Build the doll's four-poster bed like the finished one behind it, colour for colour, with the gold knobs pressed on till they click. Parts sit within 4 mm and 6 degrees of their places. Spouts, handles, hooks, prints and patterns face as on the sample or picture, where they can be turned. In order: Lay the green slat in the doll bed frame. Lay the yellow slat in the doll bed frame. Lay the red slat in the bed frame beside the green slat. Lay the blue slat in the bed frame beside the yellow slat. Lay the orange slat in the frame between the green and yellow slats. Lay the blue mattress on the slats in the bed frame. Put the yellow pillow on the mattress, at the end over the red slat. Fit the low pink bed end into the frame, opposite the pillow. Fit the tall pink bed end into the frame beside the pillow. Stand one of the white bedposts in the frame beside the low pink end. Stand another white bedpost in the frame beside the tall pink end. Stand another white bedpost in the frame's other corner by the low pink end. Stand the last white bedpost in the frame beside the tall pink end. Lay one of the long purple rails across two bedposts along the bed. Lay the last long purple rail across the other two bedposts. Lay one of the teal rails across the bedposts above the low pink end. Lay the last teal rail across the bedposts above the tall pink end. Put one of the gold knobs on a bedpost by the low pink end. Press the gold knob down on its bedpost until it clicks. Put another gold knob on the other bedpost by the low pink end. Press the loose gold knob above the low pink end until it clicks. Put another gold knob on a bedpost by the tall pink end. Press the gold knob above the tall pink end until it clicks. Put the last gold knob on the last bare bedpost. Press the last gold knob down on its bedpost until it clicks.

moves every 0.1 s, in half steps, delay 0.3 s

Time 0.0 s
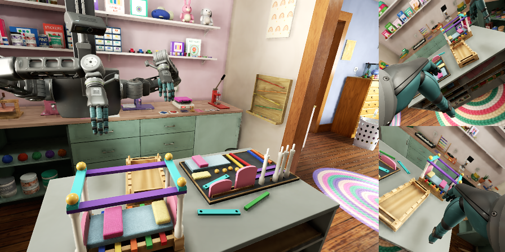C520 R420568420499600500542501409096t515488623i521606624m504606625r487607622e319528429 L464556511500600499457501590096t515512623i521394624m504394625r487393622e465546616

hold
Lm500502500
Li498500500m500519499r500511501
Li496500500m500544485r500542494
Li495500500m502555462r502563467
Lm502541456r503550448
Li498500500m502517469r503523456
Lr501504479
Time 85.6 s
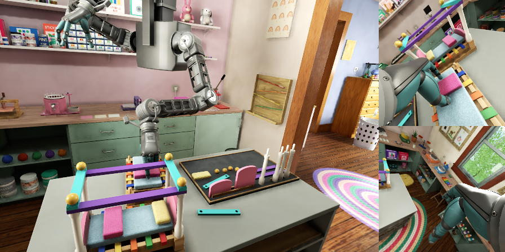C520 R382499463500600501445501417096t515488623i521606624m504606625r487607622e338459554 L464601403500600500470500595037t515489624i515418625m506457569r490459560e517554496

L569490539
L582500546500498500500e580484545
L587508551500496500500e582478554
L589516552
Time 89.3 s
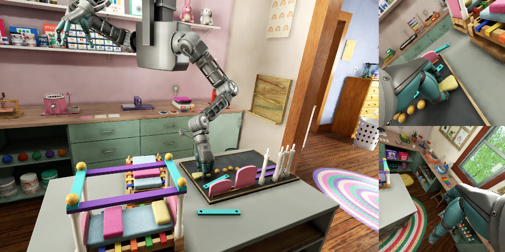C520 R382499463500600501445501417096t515488623i521606624m504606625r487607622e338459554 L516623433500600500463500593014t515474623i516433624m506457571r490460564e550547533

Li501508499m500500497r500500497
L500498500t500495499i500505499m500500497r500499497
L500484500t500497500i500503500
L496466499t500498500i500502500m500499499r500498500
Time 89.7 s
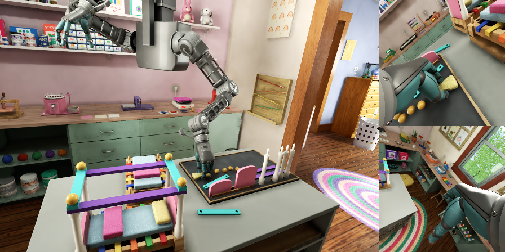C520 R382499463500600501445501417096t515488623i521606624m504606625r487607622e338459554 L516622433500600500463500593012t516472624i516435625m506457568r490460560e550547533

L480452499i500502500m500499501r500499502e510490494
L459448501m500500503r500500503e503494488
L436446499500502500500t500497500m500500504r500501503e492504482
L420448500500504500500m500500504r500501503e482514473
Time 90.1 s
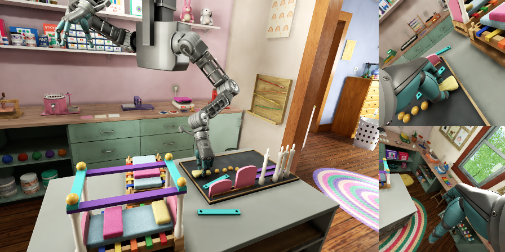C520 R383499463500600501445501417096t515488623i521606624m504606625r487607622e338459554 L515617433500600500463500593014t515474624i515433625m506456565r490458558e551546533

L409452501500504500500i500503499m500500503e473520465
L405454500500504500500t500497499r500500502
L403460500500504500500m500500502
L402466499500504500500
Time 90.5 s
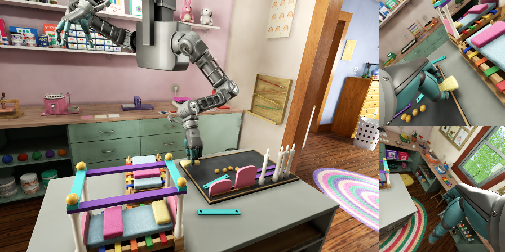C520 R382499463500600501445501417096t515488623i521606624m504606625r487607622e338459554 L501606433500600500465500594015t515475625i515433626m506456569r490459562e550547529

L399472501502504500500r500500501
L399476501502504500500m500500501
L403484500500504502500i500503500
L414494500e440518467
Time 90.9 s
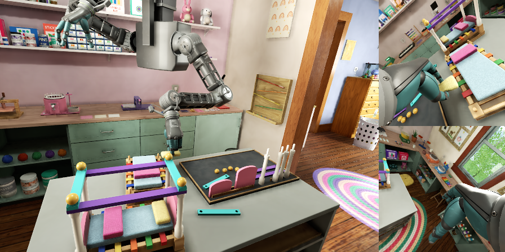C520 R382499463500600501445501417096t515488623i521606624m504606625r487607622e338459554 L479598433500600499467501595016t515475624i515432625m506457571r490459563e541553520

L434508501500502500500
L455518498500502500500
L477526501t500497500m500500501
L492524500
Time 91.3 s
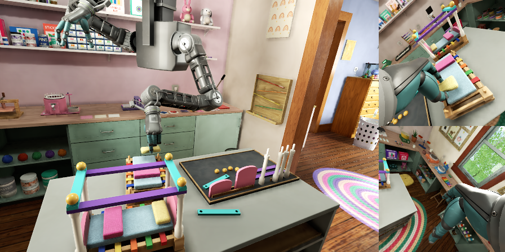C520 R382499463500600501445501417096t515488623i521606624m504606625r487607622e338459554 L459595433500600500469500595016t515475624i515432626m507457572r490459564e526559512

L500516500r500500501
hold
hold
hold
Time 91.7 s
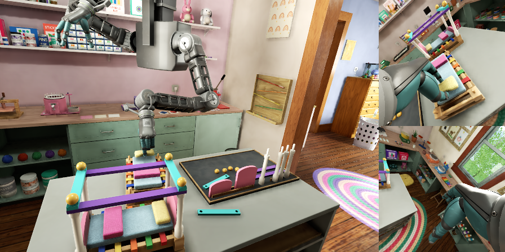C520 R383499463500600501445501417096t515488623i521606624m504606625r487607622e338459554 L455600433500600500470500595016t515476625i515432626m507457573r490459564e521560511

hold
L500508500
L500516500
L500518502
L500512500
L500506500
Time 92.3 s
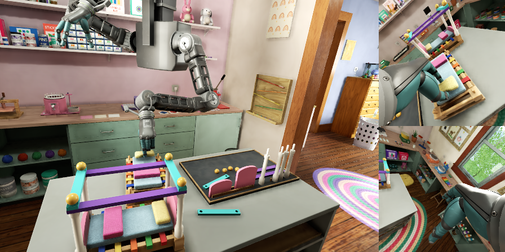C520 R382499463500600501445501417096t515488623i521606624m504606625r487607622e338459554 L455601433499600500470500595016t515476625i515432626m507457573r490459565e521561511

hold
L500502500
hold
hold
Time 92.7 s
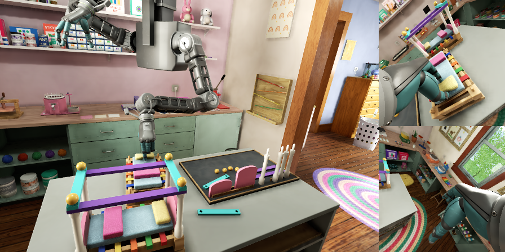C520 R382499463500600501445501417096t515488623i521606624m504606625r487607622e338459554 L455603433500600500470500595016t515476625i515432626m507457573r490459565e521561512

hold
L500500500t500498499i501502499
Lt500503500i500497500m500499501
L500498500t500508500i500491500r500501501
Lt500509500i500490500m500500501
Lt500508499i500492499
L500496500t500504499
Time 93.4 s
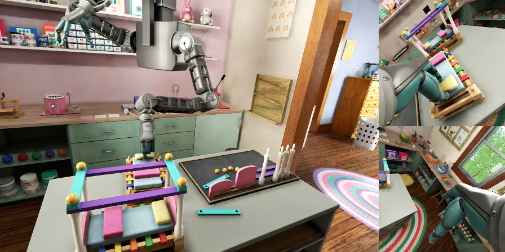C520 R382499463500600501445501417096t515488623i521606624m504606625r487607622e338459554 L455604433500600500470500595018t515477625i515430626m507457573r490459565e521561512

L500482500t500501500i500499500
L502468499t500492500i500506500
L516462493t500487500i500512500
L531464489t500488500i500512500
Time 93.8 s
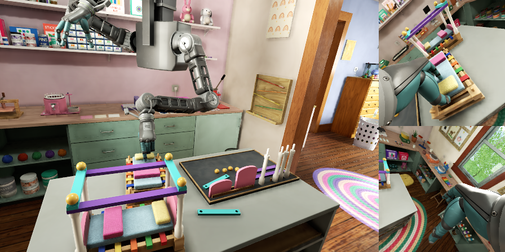C520 R382499463500600501445501417096t515488623i521606624m504606625r487607622e338459554 L455603433500600500470500595033t515486624i515420625m507457574r490460566e521561512

L556470482500498500500t500499500i500501500
L573474476500496500500t501496499i501505499m500500499r500500499e548476499
L587480471500494498500t500497500i500504500m499500500r500499500e553472500
L592484466500494500500t500497500i500504500
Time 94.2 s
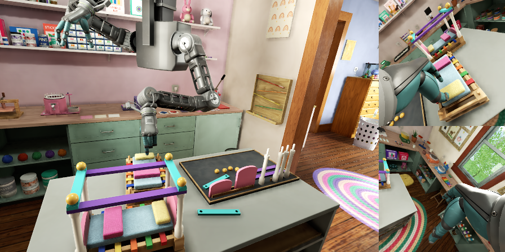C520 R382499463500600501445501417096t515488623i521606624m504606625r487607622e338459554 L458596431499600500470500595017t515476624i515430625m507457574r490460566e524559511

L594488467500494500500t500500501i500500501m500500501r500500501
L598492468500494500500t500496499i500504499m500499500r500501500
L596496467500494500500t500498500i500502500m500500501
L596502467t500496499i500505499m500499500r500500499
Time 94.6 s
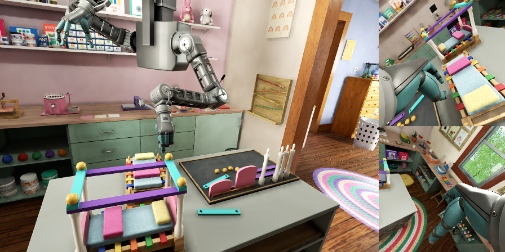C520 R382499463500600501445501417096t515488623i521606624m504606625r487607622e338459554 L476591425499600500467500594012t515473624i515434625m506457573r490459566e535554512

L596506467500496498500t500502500i500499500m500500501r500499500e535476510
L596510467500494498500t500501500e529476507
L594514467500494500500r500500501e523482507
L594518467500494500500e517486506
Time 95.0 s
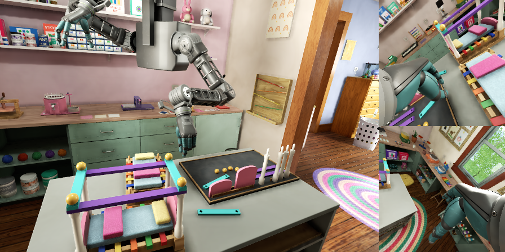C520 R382499463500600501445501417096t515488623i521606624m504606625r487607622e338459554 L497590418499600500463500593009t515470624i515436625m506457574r490460566e544549515

L589522470498494500500e514488503
L581526472498494500500
L560532481
L538534488
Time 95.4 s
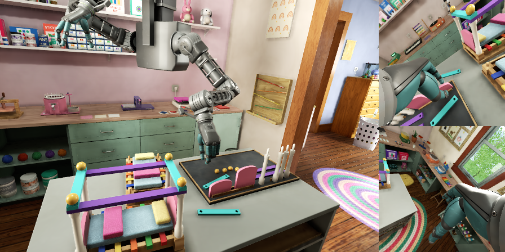C520 R382499463500600501445501417096t515488623i521606624m504606625r487607622e338459554 L518593411499600501459499591010t515471624i516435625m506456575r490460566e549545517

L518532494
L505526497
L500514500
L500506500
